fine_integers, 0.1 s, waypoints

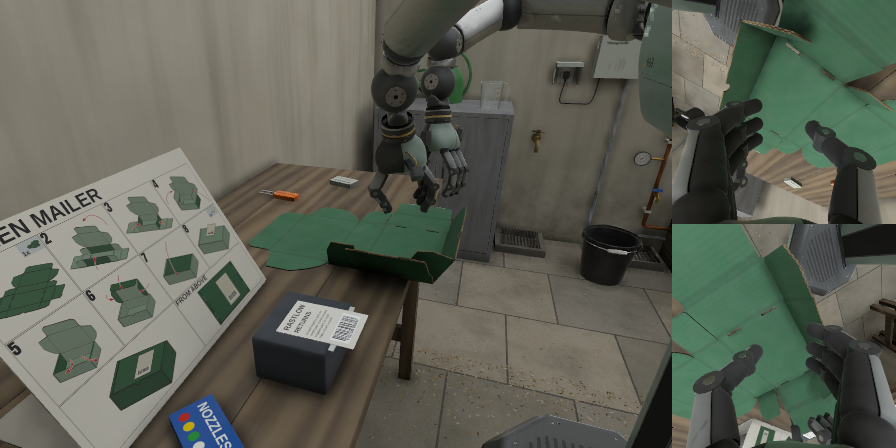R 472 -99 121, -11 19 -98, -90 40 18, 50, tips 0 -34 145, 23 33 147, 0 34 147, -23 33 147. L 518 72 146, -7 -28 -96, 88 43 -19, 49, tips 0 34 145, 23 -33 147, 0 -32 146, -23 -33 146. Base. Camera 384 833 460, 31 -85 -43, -94 -34 -1
47176,-9934,12110,-16752,26249,3477,5005,0,-3425,14533,2303,3327,14660,0,3351,14664,-2303,3342,14658,51812,7195,14638,15811,25794,-4208,4880,0,3425,14473,2303,-3305,14652,0,-3225,14612,-2303,-3277,14645,0,0,0

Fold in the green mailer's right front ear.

46074,-10639,12048,-14846,27191,4614,5005,0,-3469,14472,2303,3338,14653,0,3349,14657,-2303,3242,14750,51852,6576,13294,17626,24969,-3091,4898,0,3460,14476,2303,-3315,14646,0,-3248,14613,-2303,-3306,14649,13,-5,1
